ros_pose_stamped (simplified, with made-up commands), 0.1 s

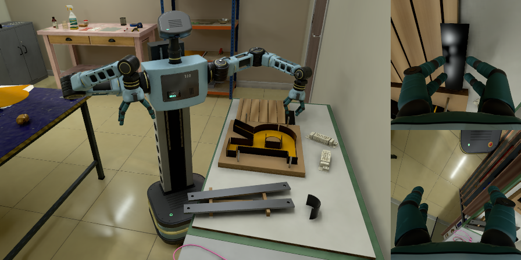R 337 -269 246, 0 0 -100, 0 100 0, 112, tips 19 -66 131, 19 66 131, -19 66 131, -19 -66 131. L 279 582 66, -7 -10 -99, 57 82 -12, 35, tips 19 26 131, 19 -26 130, -19 -25 131, -19 25 131. Base. Camera 1421 -416 794, -81 30 -50, 37 93 -3
right_pose: {position: {x: 0.3370, y: -0.2691, z: 0.2464}, orientation: {x: 0.000, y: -1.000, z: 0.000, w: 0.001}}
right_gripper: {position: 0.1117}
right_thumb: {thumb_x: 0.0186, thumb_y: -0.0659, thumb_z: 0.1311}
right_index: {index_x: 0.0186, index_y: 0.0657, index_z: 0.1312}
right_middle: {middle_x: -0.0186, middle_y: 0.0657, middle_z: 0.1312}
right_ring: {ring_x: -0.0186, ring_y: -0.0657, ring_z: 0.1312}
left_pose: {position: {x: 0.2788, y: 0.5816, z: 0.0659}, orientation: {x: -0.298, y: -0.953, z: 0.056, w: 0.017}}
left_gripper: {position: 0.0354}
left_thumb: {thumb_x: 0.0186, thumb_y: 0.0259, thumb_z: 0.1306}
left_index: {index_x: 0.0186, index_y: -0.0257, index_z: 0.1305}
left_middle: {middle_x: -0.0186, middle_y: -0.0247, middle_z: 0.1306}
left_ring: {ring_x: -0.0186, ring_y: 0.0250, ring_z: 0.1307}
base: {forward: 0.0000, left: 0.0000, turn_left: 0.000}

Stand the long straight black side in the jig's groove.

right_pose: {position: {x: 0.3371, y: -0.2691, z: 0.2463}, orientation: {x: 0.000, y: -1.000, z: 0.000, w: 0.001}}
left_pose: {position: {x: 0.2843, y: 0.5845, z: 0.0674}, orientation: {x: -0.300, y: -0.944, z: 0.134, w: 0.042}}
left_gripper: {position: 0.0334}
left_thumb: {thumb_x: 0.0186, thumb_y: 0.0269, thumb_z: 0.1306}
left_index: {index_x: 0.0186, index_y: -0.0267, index_z: 0.1305}
left_middle: {middle_x: -0.0186, middle_y: -0.0257, middle_z: 0.1306}
left_ring: {ring_x: -0.0186, ring_y: 0.0259, ring_z: 0.1307}
base: {forward: 0.0002, left: -0.0001, turn_left: 0.000}
